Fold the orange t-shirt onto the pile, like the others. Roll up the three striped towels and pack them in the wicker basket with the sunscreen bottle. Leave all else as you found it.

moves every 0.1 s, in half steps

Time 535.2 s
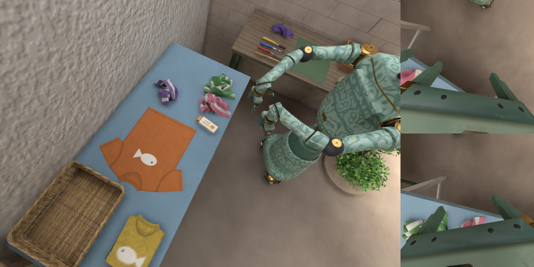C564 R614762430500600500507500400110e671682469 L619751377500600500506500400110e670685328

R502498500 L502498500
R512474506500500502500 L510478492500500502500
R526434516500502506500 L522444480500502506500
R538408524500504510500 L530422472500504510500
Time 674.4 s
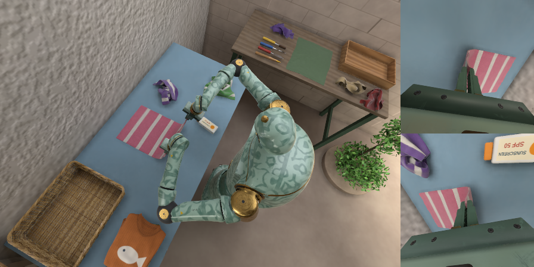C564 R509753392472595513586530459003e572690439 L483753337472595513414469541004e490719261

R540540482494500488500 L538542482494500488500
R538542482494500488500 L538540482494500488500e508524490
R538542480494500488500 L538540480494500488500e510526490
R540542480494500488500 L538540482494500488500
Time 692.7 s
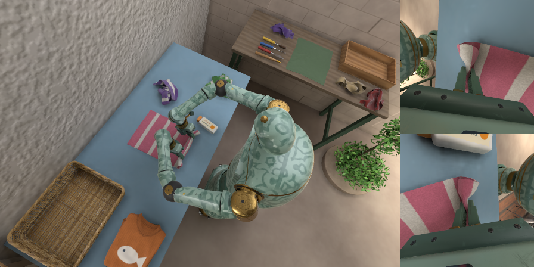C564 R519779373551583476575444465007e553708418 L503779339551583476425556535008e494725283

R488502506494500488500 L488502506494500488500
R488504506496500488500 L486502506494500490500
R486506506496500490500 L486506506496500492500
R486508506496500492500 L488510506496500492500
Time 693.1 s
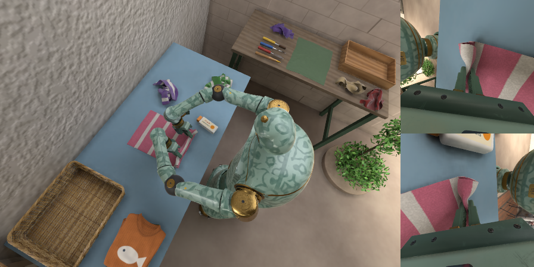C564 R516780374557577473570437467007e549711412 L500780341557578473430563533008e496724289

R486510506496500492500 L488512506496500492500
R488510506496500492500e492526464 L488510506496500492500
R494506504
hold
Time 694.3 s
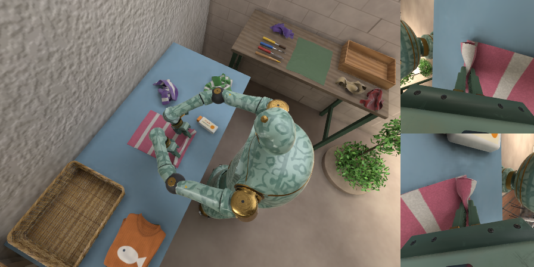C564 R514782375555579474572439466007e550715410 L498782342555579474428561534008e497725291

R504498498510500524500 L504500498512500522500
R504500498510500524500 L504500498510500522500
R504500498510500524500 L504500498510500524500e498516462
R506500498512500526500 L504500496512500526500
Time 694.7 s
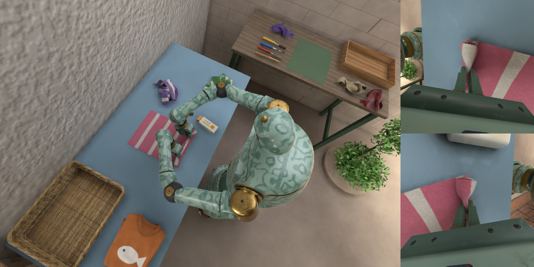C564 R515782375537591482582459461007e555714419 L499782341537591482418541539008e495727282

R506502498514500528500 L504502496514500528500
R504502498516500530500 L504502498516500530500
R504502498514500530520 L504502498514500530519
R504500498512500526500 L504500498512500526500
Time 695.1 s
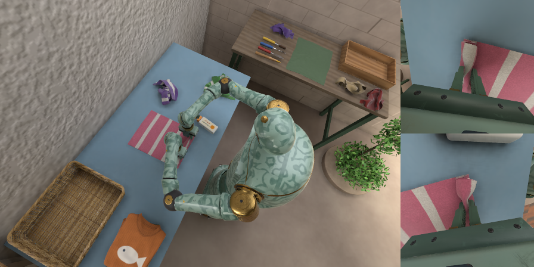C564 R516782374515599493589483458023e559712426 L500783341515599492411517542026e495730274

R502498500510500522520 L502496500512500522513
R502488498510500524500 L502488500512500522500
R502480498512500526504 L502480498512500524503
R502474498512500526500 L504476498512500526500
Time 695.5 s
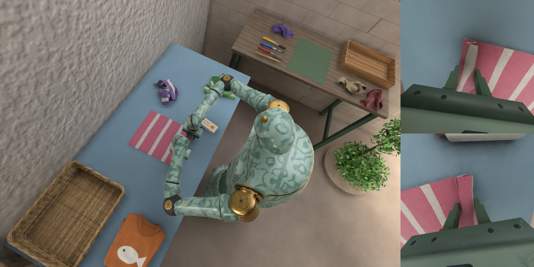C564 R516780374499600500590501457033e562710429 L500780341500600501410499543033e495731269

R504476500514500526500 L502478498512500528500
R508488498514500526500 L504486498512500528500
R510496496514500528500 L510496496514500528500e512518484
R512498494514498528500 L512498494514500530500e514524484
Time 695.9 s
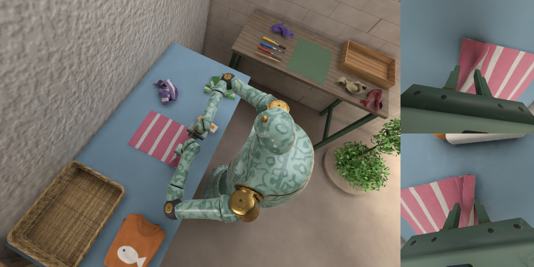C564 R518777374475596512587528459033e563708431 L502777340475596512413472541033e496732265

R512496494514498530500 L512498494514500530500
R512498494514500530500 L512498494514500530500
R510498494514500528500 L510498496514500528500
R506498496508500516500 L508498496508500516500
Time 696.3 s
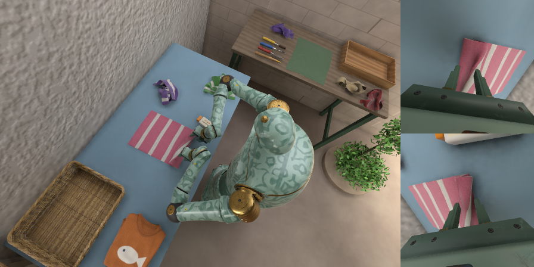C564 R520776373457588520579548462033e563711429 L504777339457588521421452538033e499737262

hold
R500500500502500500500
hold
hold
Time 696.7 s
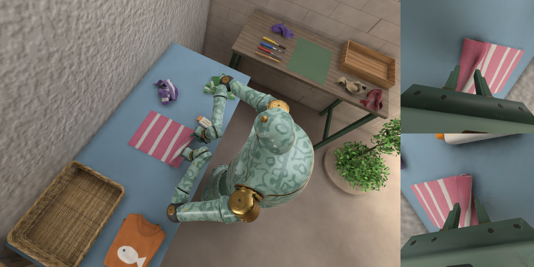C564 R520776372455587522578550463033e562711429 L504777339455587522422450537033e499737262

R502500510494500488493 L486500498494500490493
R502500518488500476487 L472500496488500478487
R500498518486500472500 L468498496488500472500
R500496516488500472493 L470498496488500472493
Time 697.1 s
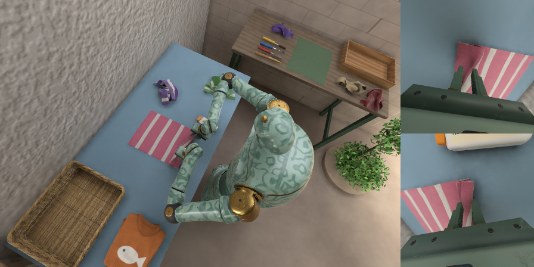C564 R520776376470594514585533460013e565708432 L498777338470594514415467541013e497734261

R502496518488500474500 L470498494486500472500
R502498518486502474500 L472498494486500474500
R500504516488502476500 L474504496490500476500
R500514514490500478496 L478514498492500478496
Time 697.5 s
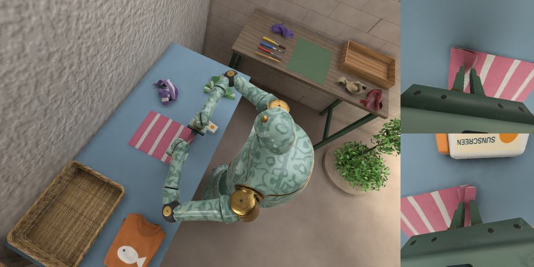C564 R520777379489599506590512457008e567706434 L492778337489599505410488543008e494729262

R500518512490500480500 L480520496490500480500
R500516512490500482500 L482518498490500482500
R500514508494500490500 L490516500
R502512502498500496500 L498514498498500496500
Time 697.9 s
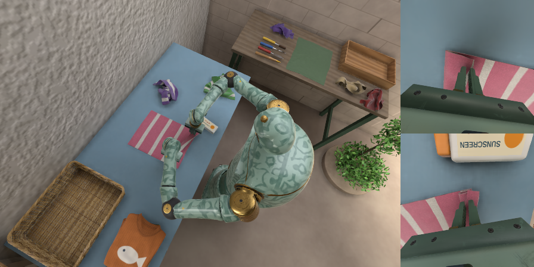C564 R520780382500600500590500457008e567708434 L489782337500600500410500543008e494729265

R502510500 L502512498500500500500
R502510500 L500510500
R502508500 L500506500
hold
hold
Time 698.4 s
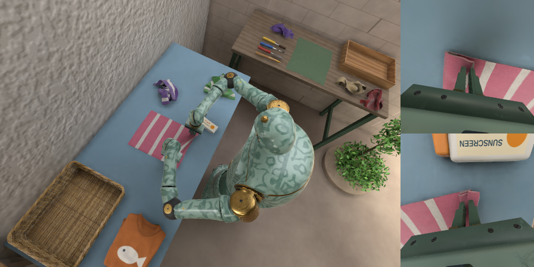C564 R520782382500600500590500457008e567709434 L489784337500600500410500543008e495731265

R508502496 L508502496
R516502492 L516502492
R520502492 L520500490
R520502492 L520500490
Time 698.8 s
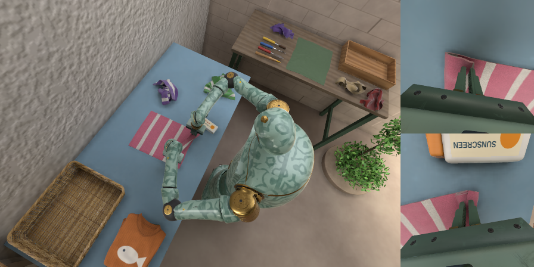C564 R522782380500600500590500457008e568709434 L492784335500600500410500543008e495731264

R520502490 L518502490
R520500490 L518502490
R518498490 L520500490
R516498492 L518500492
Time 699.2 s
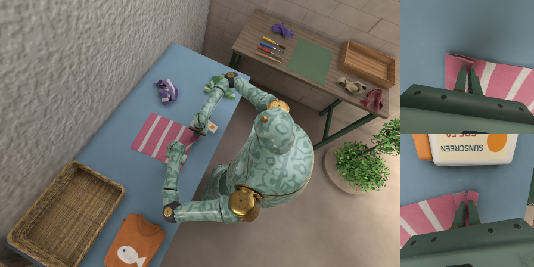C564 R526782378500600500590500457008e569710435 L496784333500600500410500543008e495731262

R510500496 L510500494
hold
R502500500
hold
R502498500
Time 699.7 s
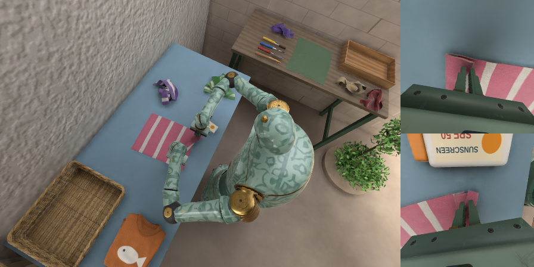C564 R528783378500600500590500457008e569710435 L497784333500600500410500543008e495731261

R500490500 L502492500
R500482500 L500484500
R500478500 L500480500
R494480502 L498480502
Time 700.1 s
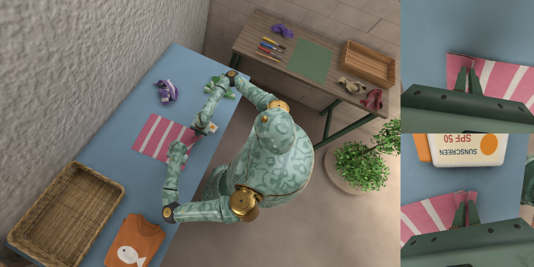C564 R527779378500600500590500457008e569708436 L497780333500600500410500543008e494729261

R466490512 L484488512
R438500522500500500505 L472498524500500500505
R424506526 L466502530e504506530
R424506526 L466502530
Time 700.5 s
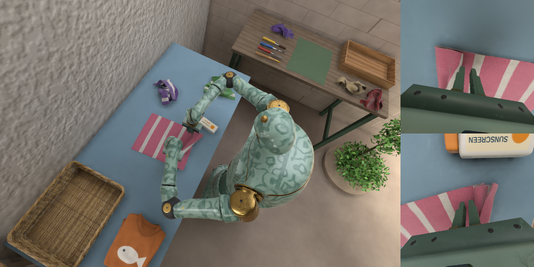C564 R516779382501600500590499457008e565707433 L491780337500600500410500543013e494729266

R424504526 L466502528
R430506526502500502506 L468502526
R454510516502500502506 L480508520
R480514504 L492512510
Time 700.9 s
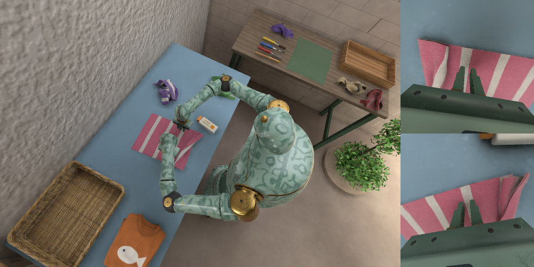C564 R501781387501600500590499457014e560709427 L485782343500600500410500543013e495729272

R492516500500500502497 L498514504500500500503
R496516500 L498514504
R498512500 L498512504500500500496
R500510498 L500510502
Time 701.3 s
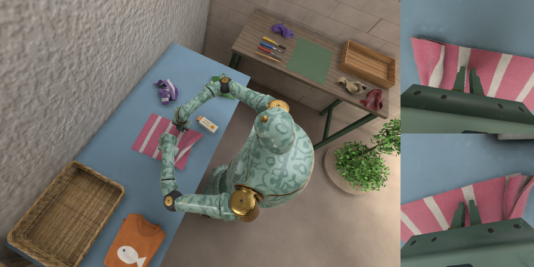C564 R501784387500600500590500457011e560711426 L484784344501600499410501543011e496730273

R500510498 L502510500
R500508500 L502508498
R500506500 L500506498
hold
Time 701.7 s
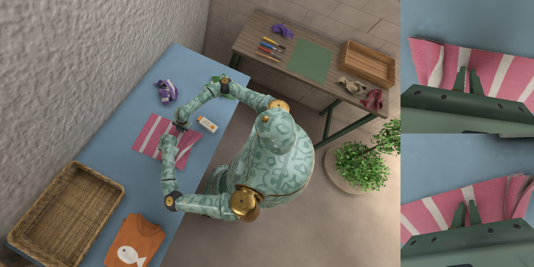C564 R500785387500600500590500457011e560712425 L484786344500600500410500543011e496731273

hold
R518504492 L516504492500500500500
R534504484 L530504484
R542504480 L538504482
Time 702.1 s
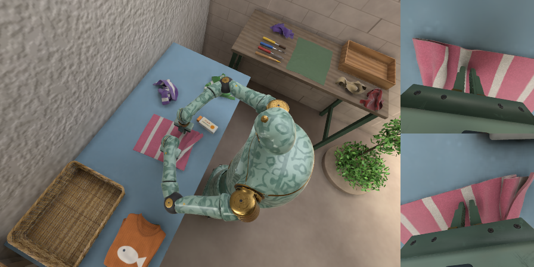C564 R505785385499600500590501457011e561712427 L488786342500600500410500543011e496732271

R544504480 L538504480
R542504480 L536504482
R542504482 L536504482
R544504482 L538504480
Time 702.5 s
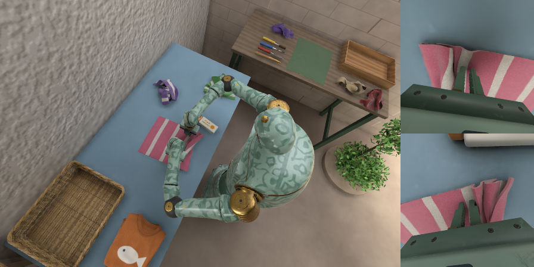C564 R513785381499600500590501457011e564712430 L496786339500600500410500543011e496732267

R544504480 L538504480
R542504480 L536504480
R542504480 L538504482
R544504482 L538504482e506512486
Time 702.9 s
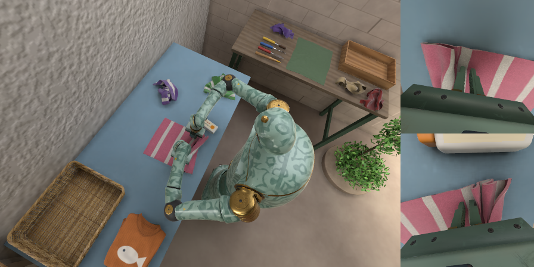C564 R521785377499600500590501457011e566712432 L502786335500600500410500543011e496733264

R544504482 L536504480
R544504480 L536504480
R542504480 L538504482
R542504480 L538504482
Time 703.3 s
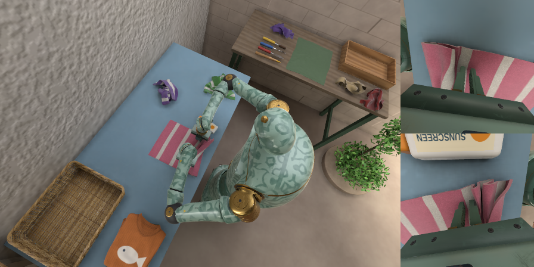C564 R530785373499600500590501457011e567712433 L511786331500600500410500543011e497734261

R540504482 L536504482
R528504488 L524504486
hold
hold
hold
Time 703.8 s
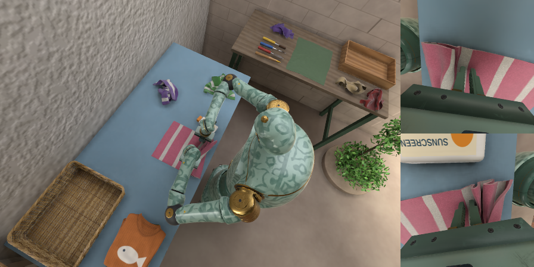C564 R535785371499600500590501457011e567712433 L514786329500600500410500543011e497734260

hold
R498484506500500498505 L492484498500500500505
R492464514500500498511 L484464498500500500511
R488456518500500500500 L480454498
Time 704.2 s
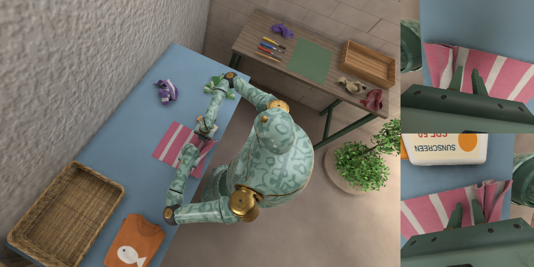C564 R533780373500600500590500457022e567709434 L512781329500600500410500543022e496732259

R488456518500500500505 L480454498498500500505
R488454516 L480454498
R486454518498500500500 L476452500502500498500
R474454528490500506500 L462452502512500494500e496484476
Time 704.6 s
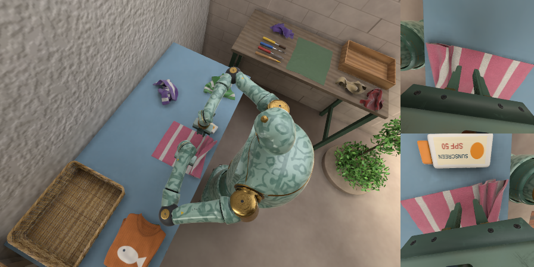C564 R530770377499600498590500457027e569702437 L506770329501600502410500543027e492724259

R462450536480500510505 L448450504520500490505e504496460
R458450540474500512500 L444452506524500488500
R458452542474500512500 L442450508526500488500
R458452542476500512500 L440450506526500488500
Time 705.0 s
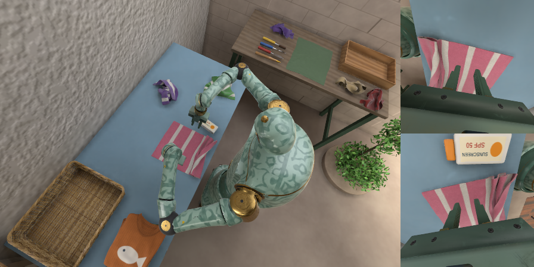C564 R522761385492598482590500457032e580701444 L495760330509598518410500543032e493722251

R456450542476500512504 L442450506526500488504
R456448542474500512500 L442450506526498488500
R462452538476500512500 L446452506524498490500
R476472524486502508500 L468470504514500494500
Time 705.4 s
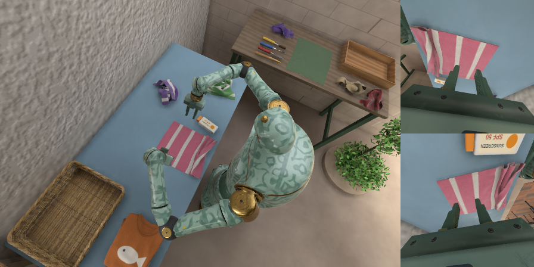C564 R512749395483591463590500457036e586700447 L482749332518591537410500543036e493721246

L490490500506500498500
R500498500
hold
hold
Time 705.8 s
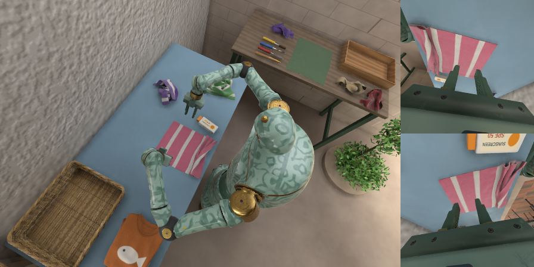C564 R511748395482591462590500457036e587700447 L481748332518590539410500543036e493721246

L498500502
L494500504502498502500
L486502510504496506500
L478504516508494510500e500500500
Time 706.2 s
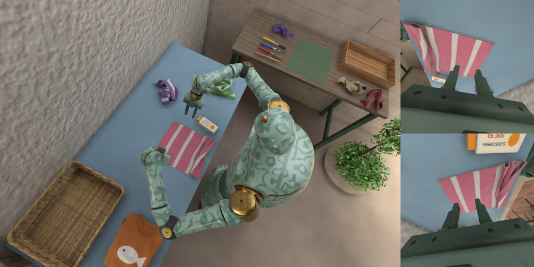C564 R511748395482591462590500457036e587700447 L479749334515590541409496541036e493721246

L470502520510492514500e498494496
L460500524514492518500e500496496
L448500528518492524500e500498496
L440498530520492530500e500496494
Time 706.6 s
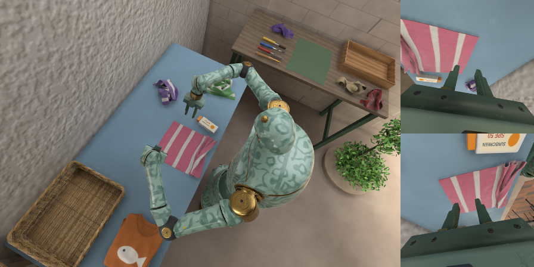C564 R511748395482591462590500457036e587700447 L470749338501587549408481535036e493721246

L430490530520492536500e500496494
L424482530522494542500e500496494
L420474532524498548500e500496492
L418464530526502556500e500496492
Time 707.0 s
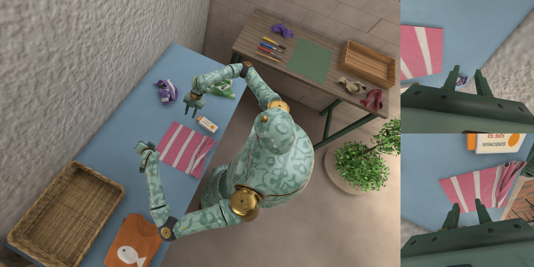C564 R511748395482591462590500457036e587701447 L454746345475574562418450527036e493719245

L420454528524508564500e502496492
L432444526522512568500e502496492
L446434526520516574500e502496492
L464430526518522578500e500496492
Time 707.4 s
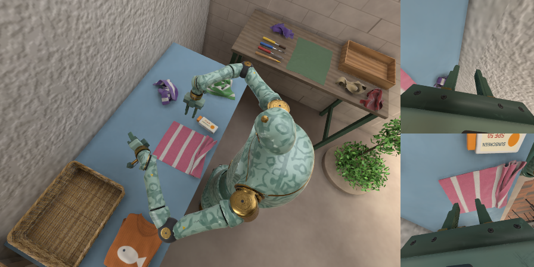C564 R511748395482591462590500457036e587700447 L437733353450538577463409521036e493718244

L484430526514530582500e500496492
L506436524508534584500e502496492
L528444522504538588500e500494494
L546460520498542588500
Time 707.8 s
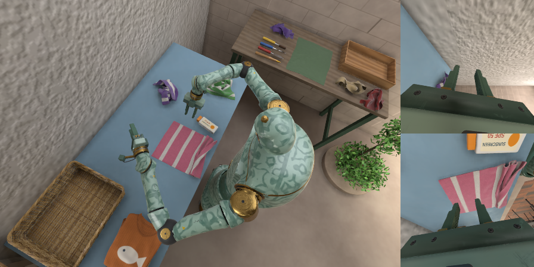C564 R511748395482591462590500457036e587700447 L440720358460505591531407518036e493716243

L554482518490544584500
L560500512484544582500
L566520504480546578500
L564540494476548572500e496484500
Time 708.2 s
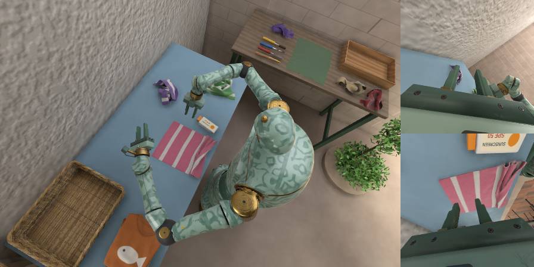C564 R511748395482591462590500457036e587700447 L453722360492503600583444508036e491712242

L560556484474548564500
L554566474472546556500
L546568466470544550500
L536570458470542544500e498488500
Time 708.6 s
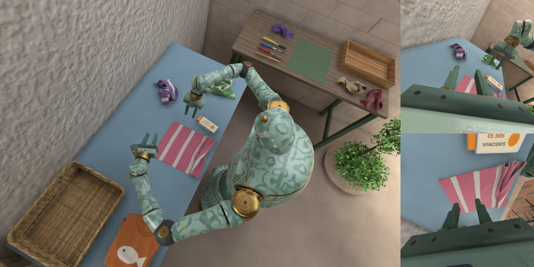C564 R511748395482591462590500457036e587700447 L464736354519526595597482485036e491708242

L528568454472538536500
L520562452472532530500
L512552454474528524500
L508544458478524518500
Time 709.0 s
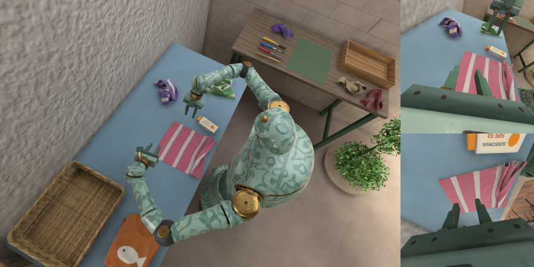C564 R511748395482591462590500457036e587700447 L468749344532548581594497465036e490706242

L506534464482518514500e500498500
L504524474488512510500
L504514484492508506500
L502504492
